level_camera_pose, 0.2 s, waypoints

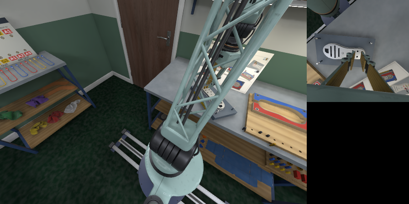R 404 479 564, 0 100 1, -21 -1 98, 24. Base. Camera 595, 0 77 63, 100 0 0
R601620391500600501479499598024 B500500500

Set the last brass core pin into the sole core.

R607619381500600500492500600024
